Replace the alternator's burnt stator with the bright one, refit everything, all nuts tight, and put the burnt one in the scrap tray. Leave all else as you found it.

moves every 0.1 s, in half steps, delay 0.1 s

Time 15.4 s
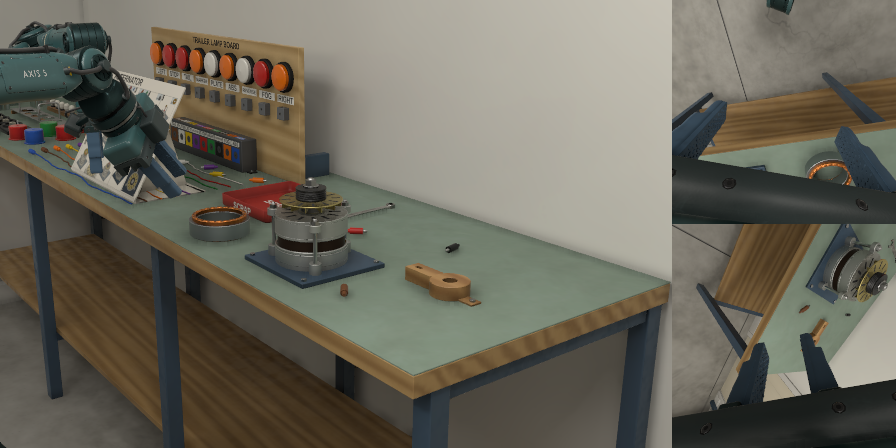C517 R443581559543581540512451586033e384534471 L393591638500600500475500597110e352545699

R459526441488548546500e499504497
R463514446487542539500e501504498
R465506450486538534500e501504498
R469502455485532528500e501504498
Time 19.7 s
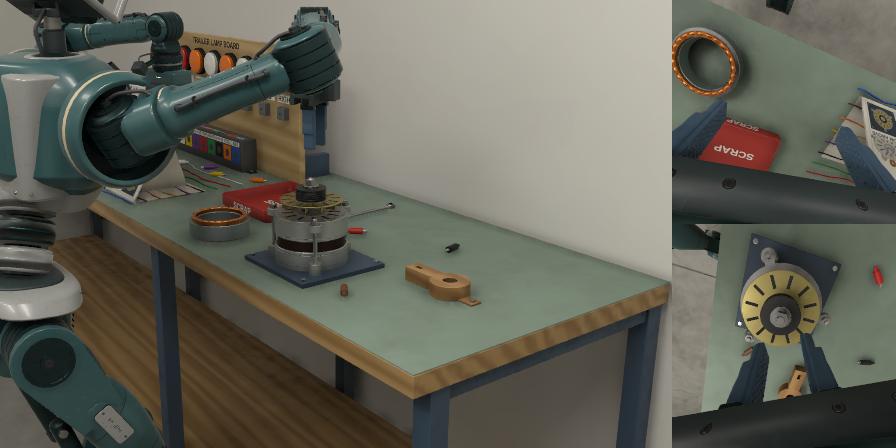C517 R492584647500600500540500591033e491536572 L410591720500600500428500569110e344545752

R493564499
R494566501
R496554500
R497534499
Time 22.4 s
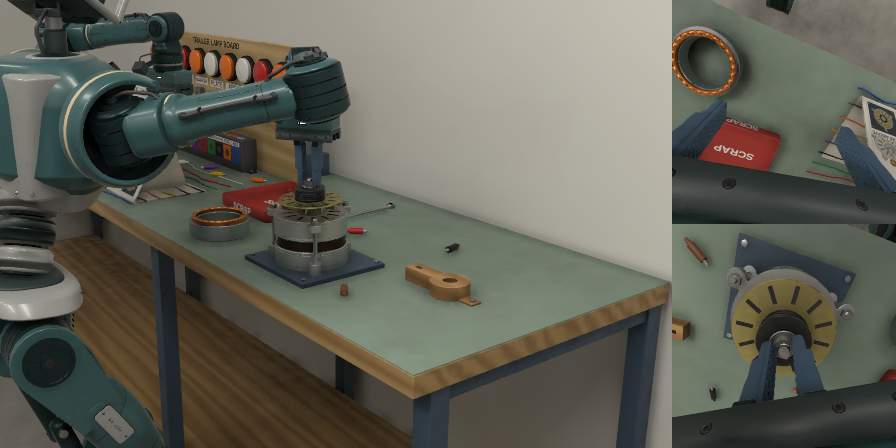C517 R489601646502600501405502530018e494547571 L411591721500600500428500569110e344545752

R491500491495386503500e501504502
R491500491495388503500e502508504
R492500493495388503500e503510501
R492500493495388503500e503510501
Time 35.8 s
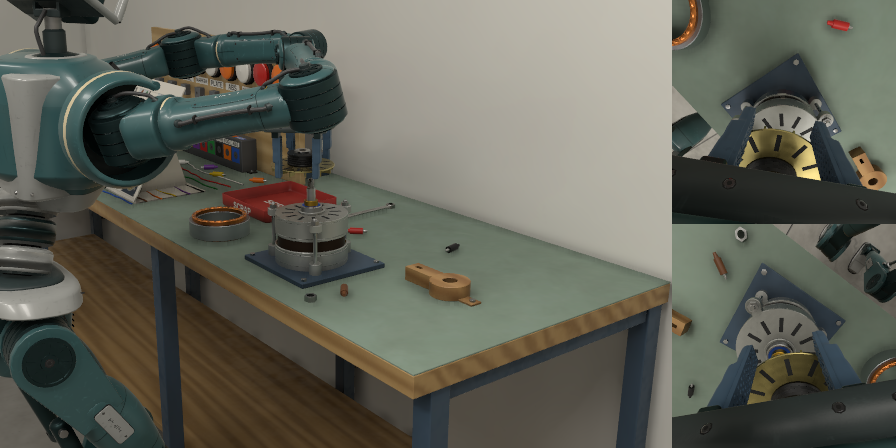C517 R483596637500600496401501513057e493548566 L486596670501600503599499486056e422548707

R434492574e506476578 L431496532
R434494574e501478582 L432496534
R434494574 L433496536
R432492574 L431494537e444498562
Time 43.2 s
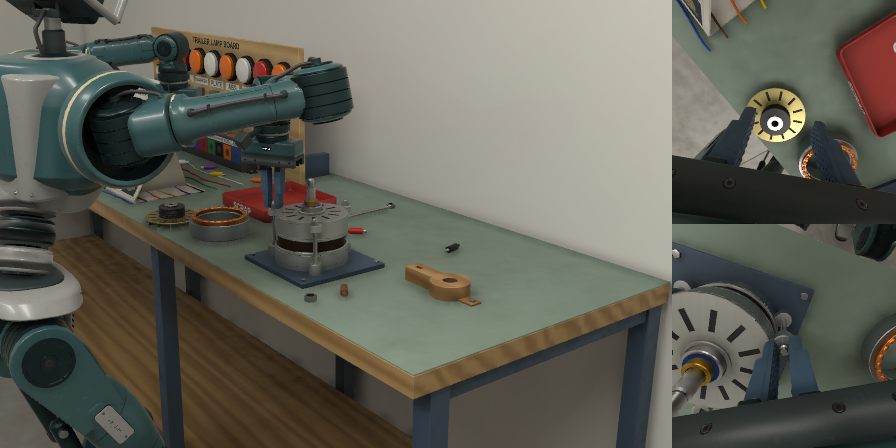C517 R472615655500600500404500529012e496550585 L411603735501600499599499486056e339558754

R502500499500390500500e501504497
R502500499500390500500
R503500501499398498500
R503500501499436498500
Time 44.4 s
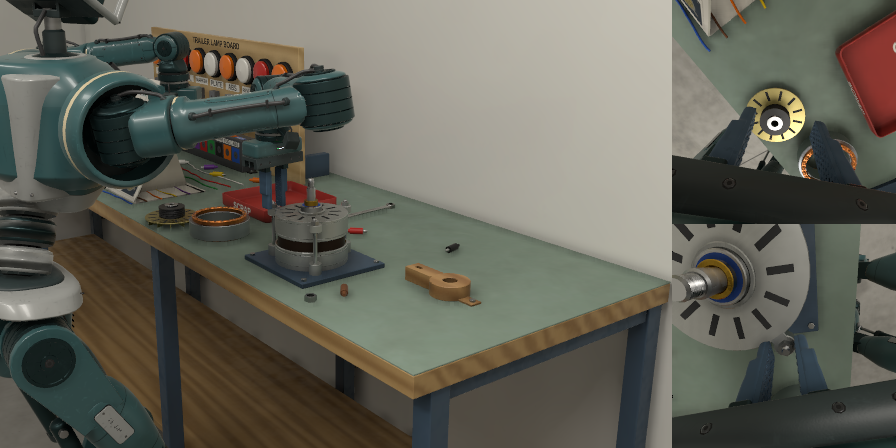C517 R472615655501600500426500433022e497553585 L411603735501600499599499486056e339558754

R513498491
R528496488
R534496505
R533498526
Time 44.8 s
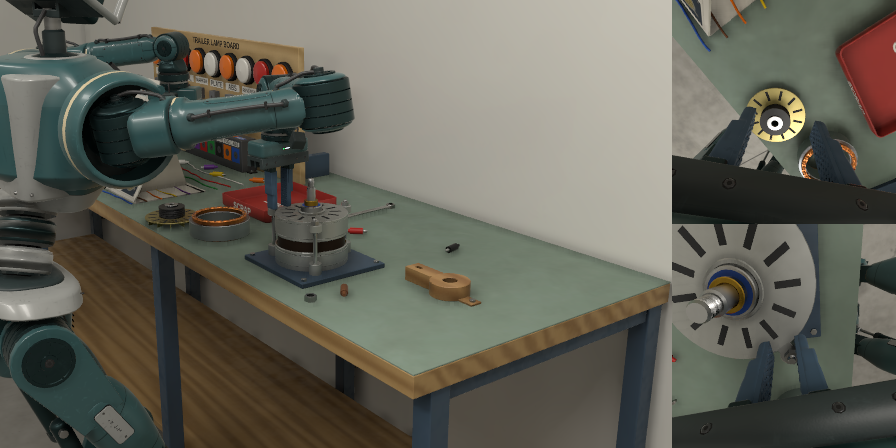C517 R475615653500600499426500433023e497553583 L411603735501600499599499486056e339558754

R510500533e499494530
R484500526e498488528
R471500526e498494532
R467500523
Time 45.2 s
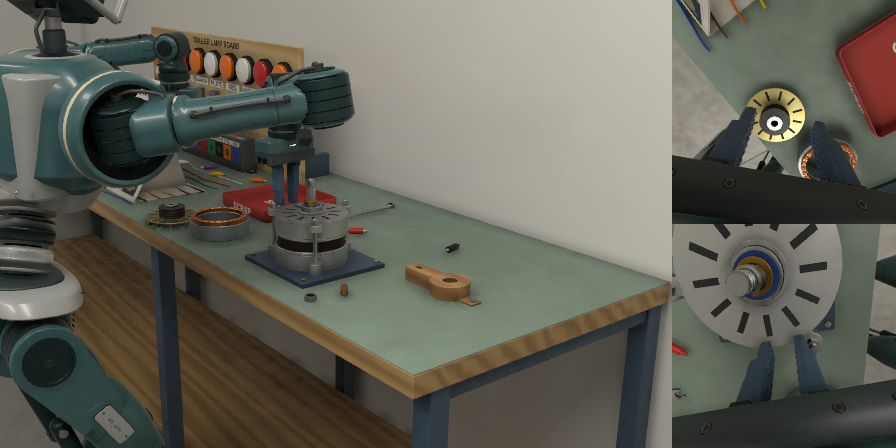C517 R477614659501600500426501433022e496552587 L411603735501600499599499486056e339558754

R464502500
R465502475
R490502467
R517500471
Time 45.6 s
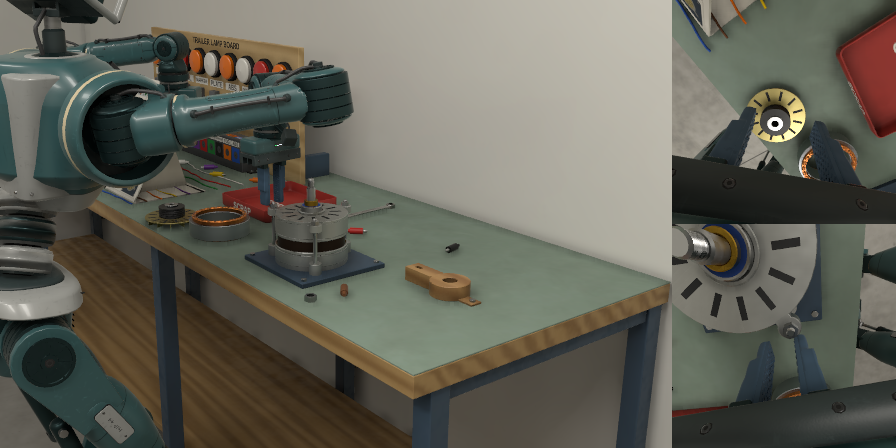C517 R470615658501600500426501433022e496552590 L410603736501600499599499486056e339558754

R529500474
R531500478
R536500500
R534500523
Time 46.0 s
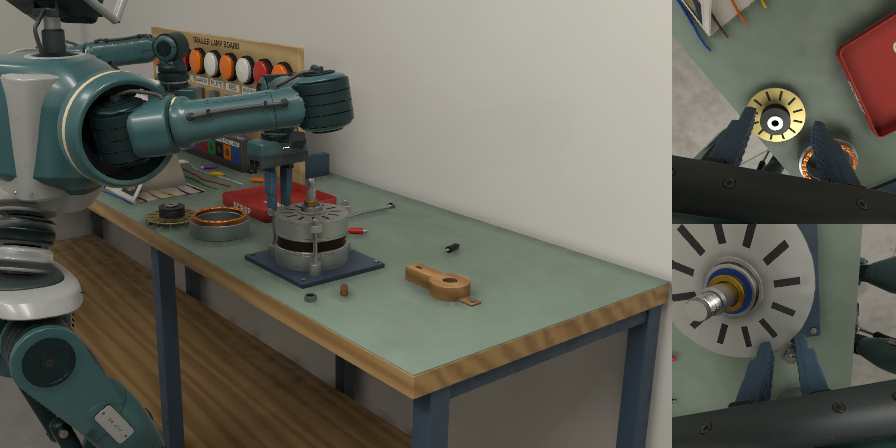C517 R475614653500600499426499433023e497553583 L410603735501600499599499486056e339558754

R511500535
R485500528e498494532
R471500526e497488533
R469502522e497494530
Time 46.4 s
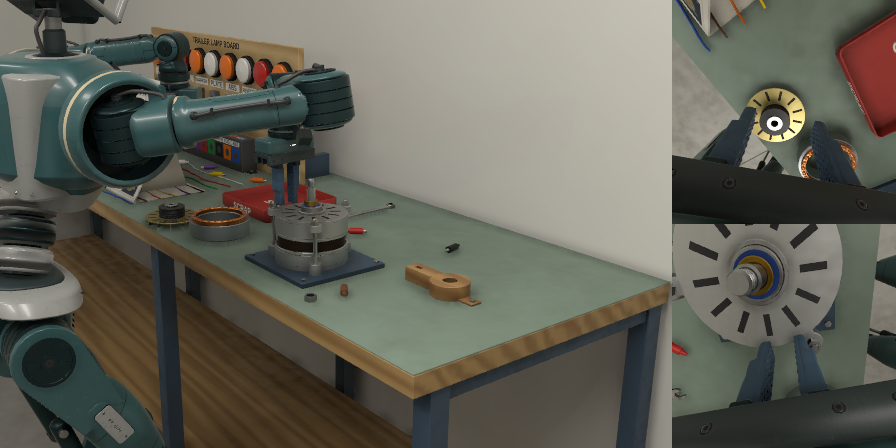C517 R477614659501600499426500433022e497553587 L411603735501600499599499486056e339558754

R466502499
R467502474 L500500500
R488502468
R514500470
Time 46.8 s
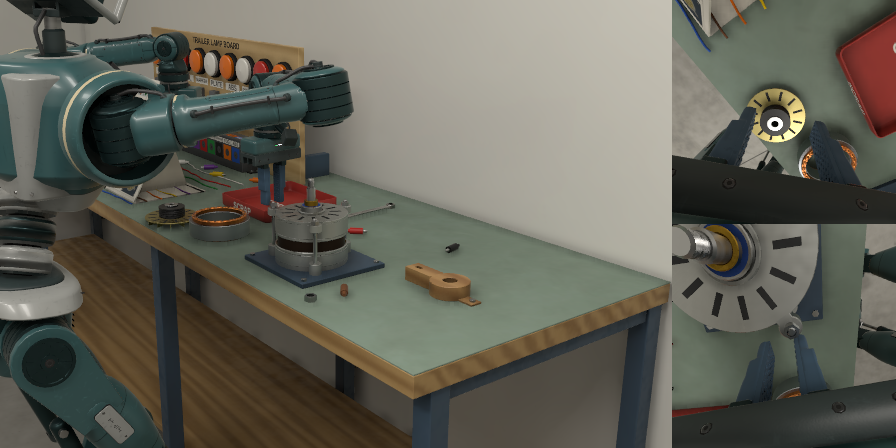C517 R470614659501600500426501433022e496552590 L411603736501600499599499486056e339558754

R530500471
R531500478
R531500500
R531500525
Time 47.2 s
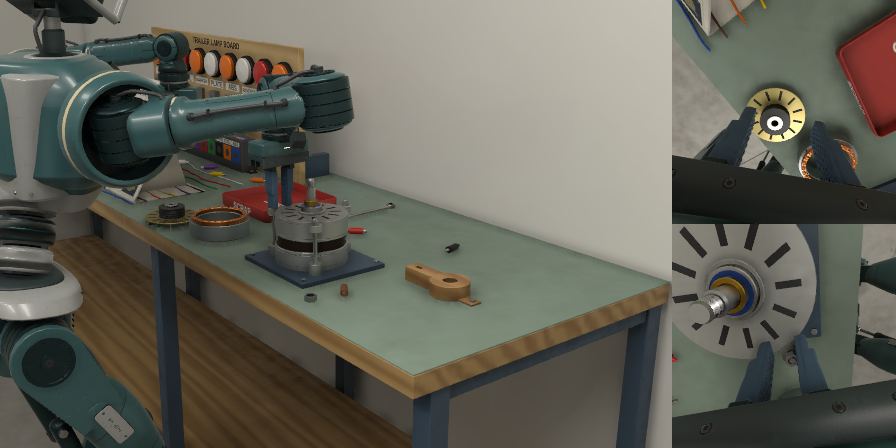C517 R476615653500600500426500433022e497553583 L411603735501600499599499486056e339558754

R507500532
R486500525
R473500522e497492530
R470500520e497488529
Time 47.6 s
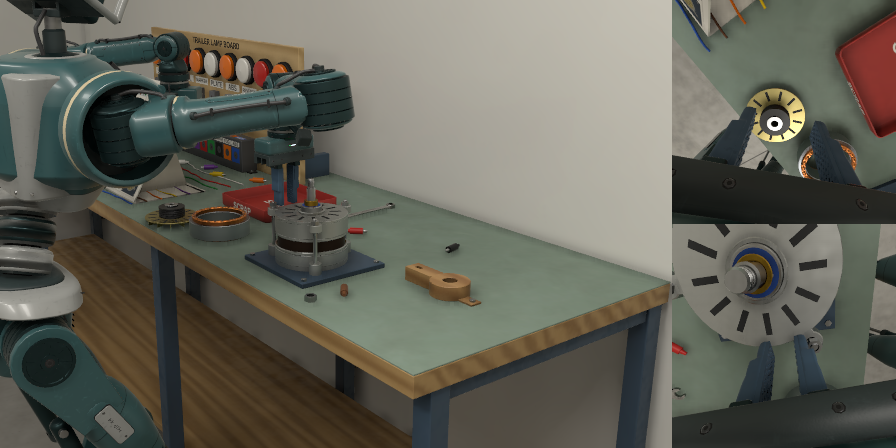C517 R477615659501600500426500433022e497553587 L411603736501600499599499486056e339558754

R466500499e498492510
R469500475e502502486
R494500470e502500472
R514500475e501498470
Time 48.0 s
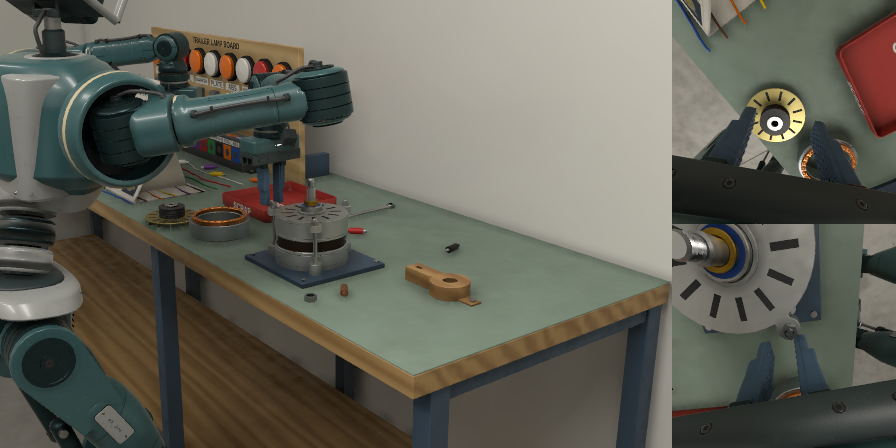C517 R470614658501600500426500433022e496552590 L411603735501600499599499486056e339558754

R511500486e501500479
R500498491e500500491
R496498496e501502497
hold
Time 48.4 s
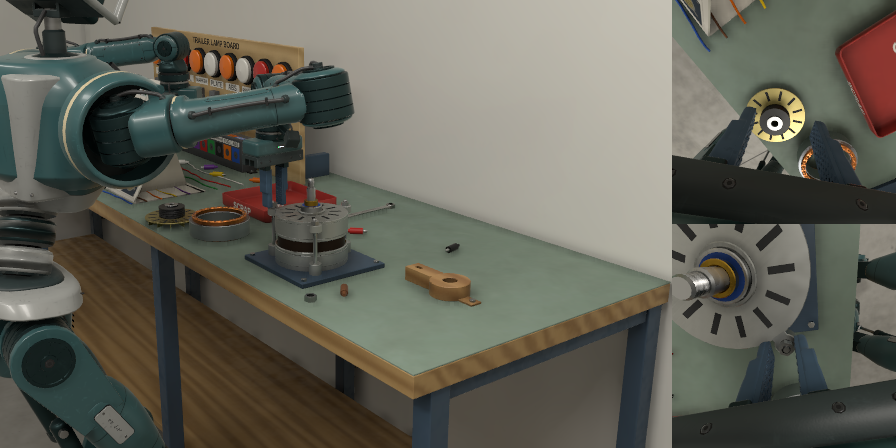C517 R472614655501600500426500433022e496551585 L411603735501600499599499486056e339558754

hold
R500500500500500500478
hold
hold
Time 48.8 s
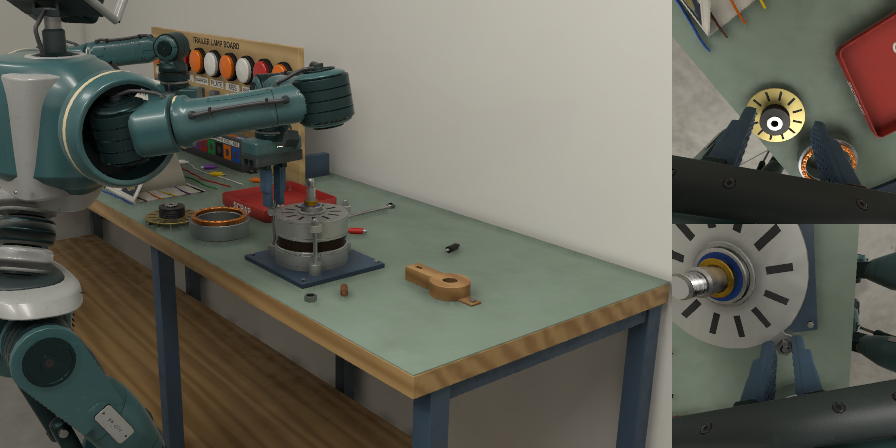C517 R471614655501600500426500433013e496552585 L411603735501600499599499486056e339558754

hold
hold
R502496499
R502494499
hold
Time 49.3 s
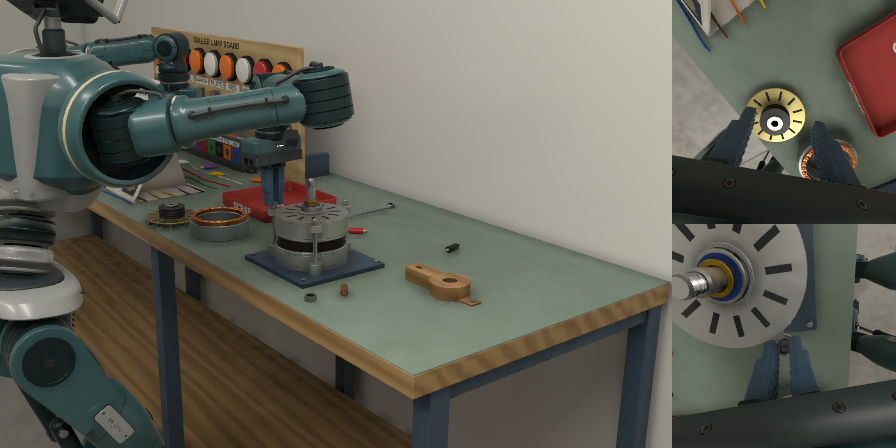C517 R472614655500600500426500433012e496552585 L411603735501600499599499486056e339558754

R500498500
hold
hold
R503484496500502500500
R505468488500506500500
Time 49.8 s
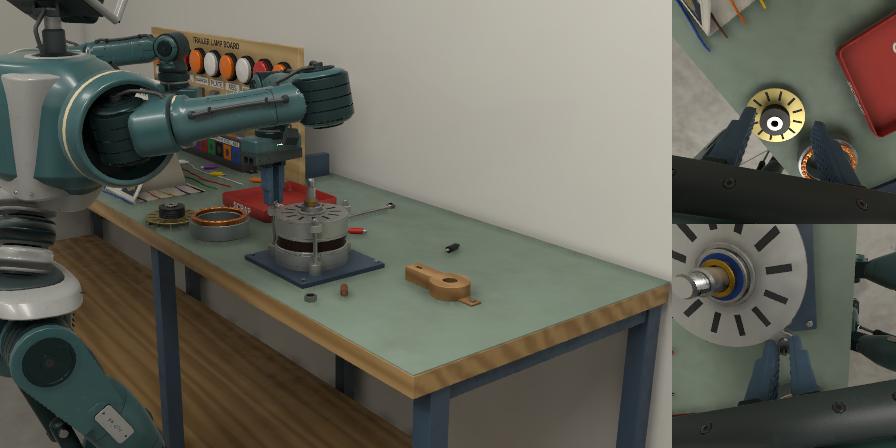C517 R472613655501600500426500433012e496551585 L411603735501600499599499486056e339558754

R516474465500512500500
R525490438500516500500
R535498418500518500500
R540500406500518500500e477508393
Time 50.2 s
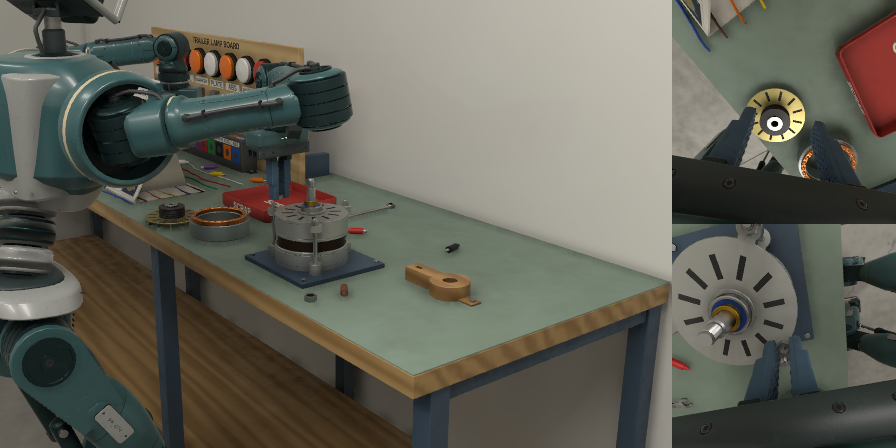C517 R475609647501600500420501439012e496550576 L411603736501600499599499486056e339558754

R542500401498518501500
R542500401498518501500
R542500401499518498500
R542500401499518498500
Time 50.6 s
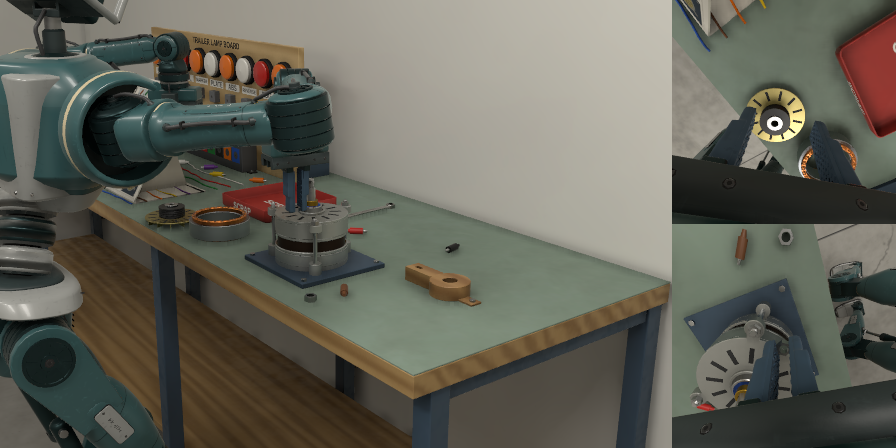C517 R485609623500600500412500453012e489554551 L411603735501600499599499486056e339558754

R543500402499518498500
R542502405500518500500
R537514414498518501500
R532528426497518499500
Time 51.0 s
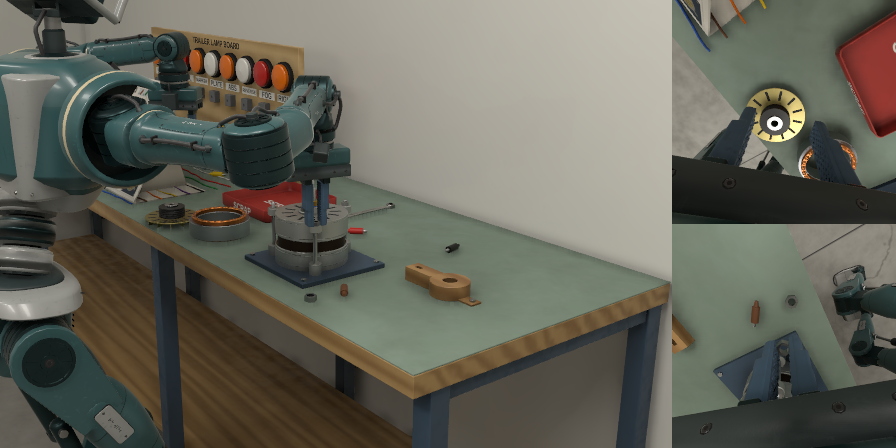C517 R494609602500600501406501465012e476561532 L411603735501600499599499486056e339558754

R527544442499518498500
R520558456500518500500
R513576473500518500500
R506588486500518500500
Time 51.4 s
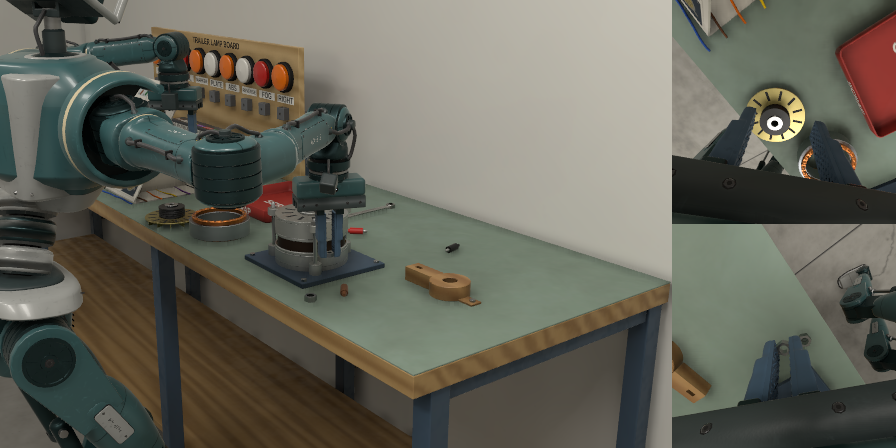C517 R499620590501600500402500478012e467565523 L411603735501600499599499486056e339558754

R502588495500516500500
R502582499500512500500
R501560502
R500536500
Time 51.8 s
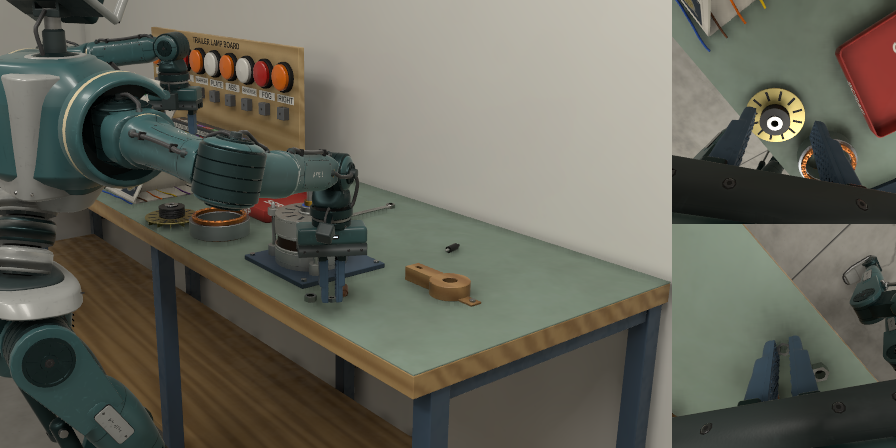C517 R499639589500600499401500489012e467566524 L411603735501600499599499486056e339558754

R498516501
hold
R500504500
hold
R500504500500502500510
hold
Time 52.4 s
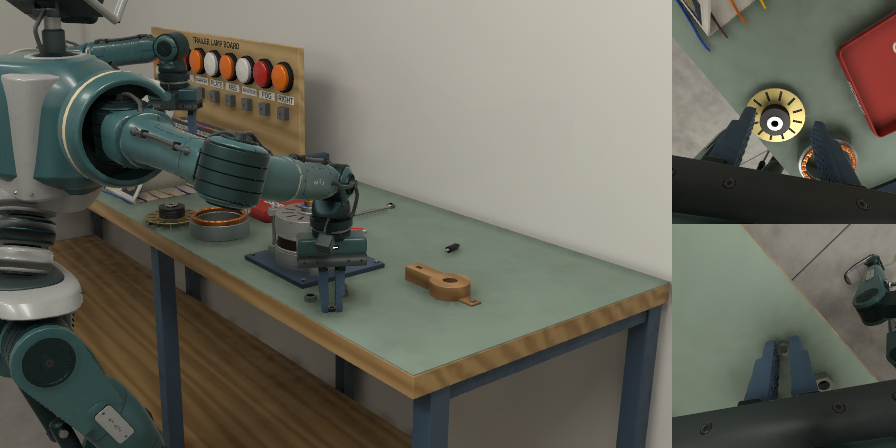C517 R499641589500600499401500489012e468566524 L411603735501600499599499486056e339558754

hold
hold
R495500498
R493480499
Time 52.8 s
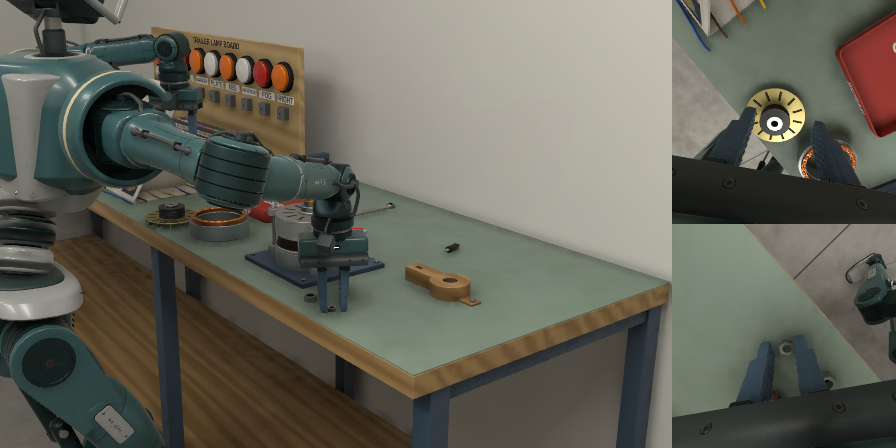C517 R500641589501600499401501490022e468566524 L411603735501600499599499486056e339558754

R497454499
R501422502502506499500
R501404502500516500500
R501404511500524500500
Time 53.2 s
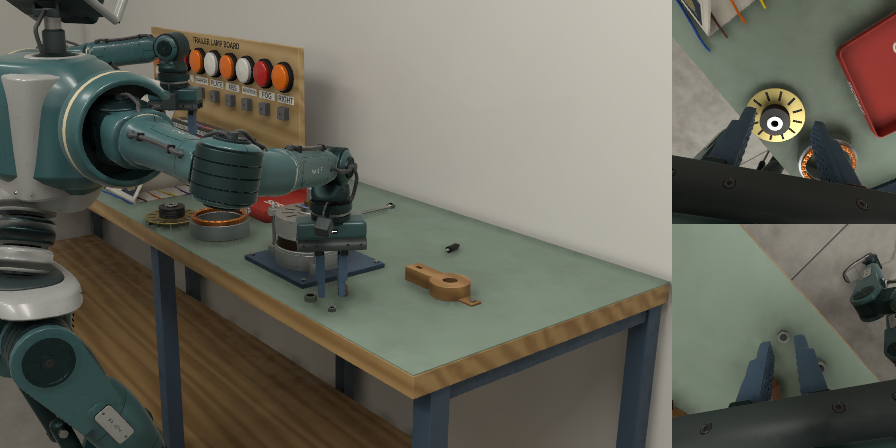C517 R499632589501600500400501491022e466566523 L411603735501600499599499486056e339558754

R501414524500530500500
R503432541500534500500
R506448555498534501500
R507466575499532503500e558470558 Le499500498
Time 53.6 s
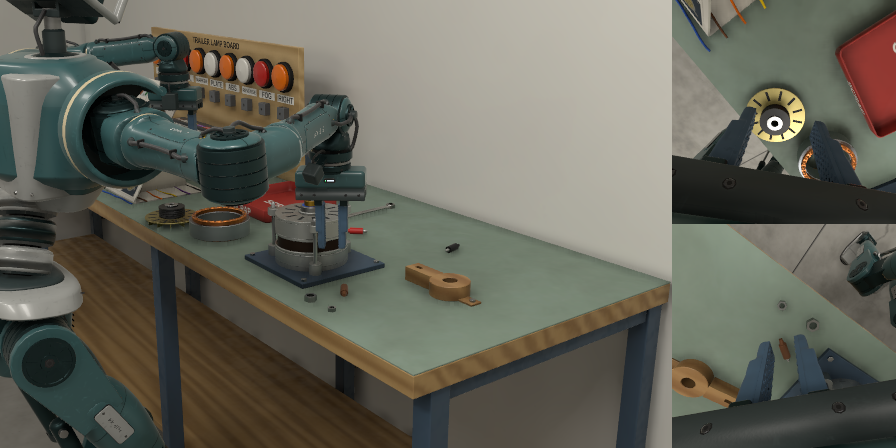C517 R500613594501600500401501513022e470564526 L411603735501600499599499486056e339558754

R507480590501532502500
R510490600502534499500
R508500606500534500500
R510502609500534500500
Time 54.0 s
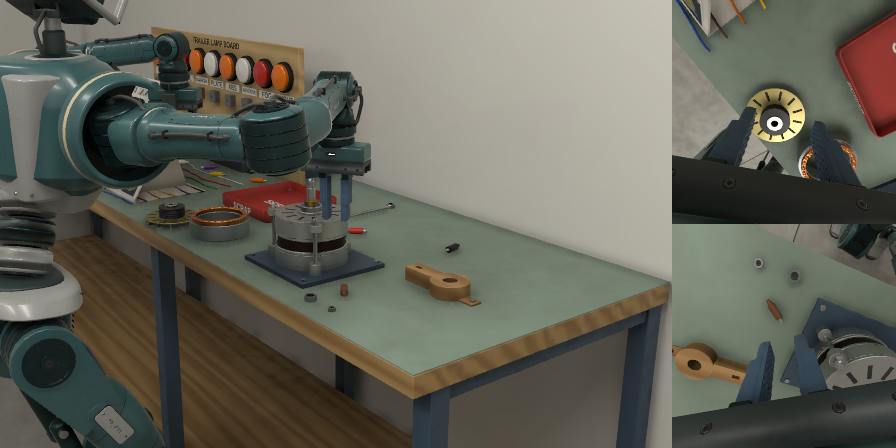C517 R502608613501600499407501537022e483557541 L411603735501600499599499486056e339558754

R510500609502534499500
R510500609502532499500
R510500609502532499500e527480603
R510500605502534499500
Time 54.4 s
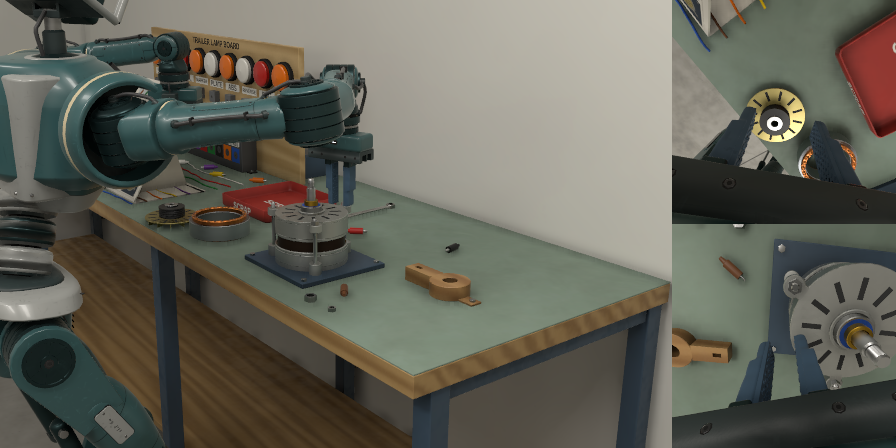C517 R504608637501600499420501559022e493553563 L411603735501600499599499486056e339558754

R509502594502534499500
R507516566502528499500
R506530538502522499500
R504534516502514499500
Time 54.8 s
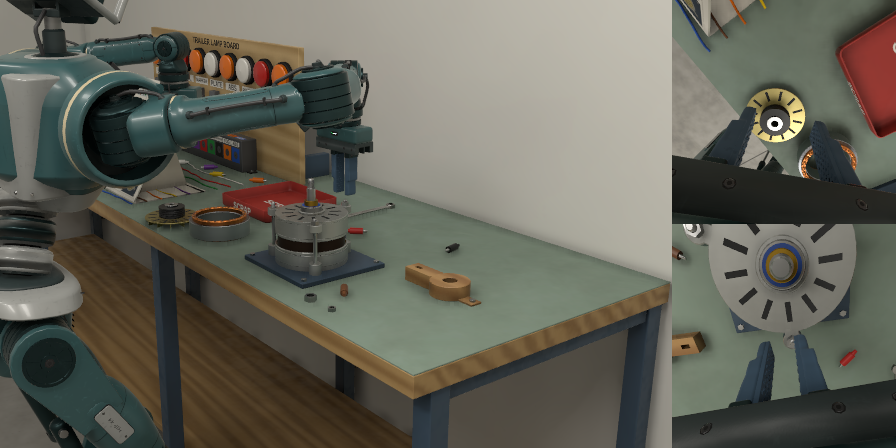C517 R506609656501600499436501577022e496551583 L411603736501600499599499486056e339558754

R502528504
R500514500500500500500
hold
R500500500
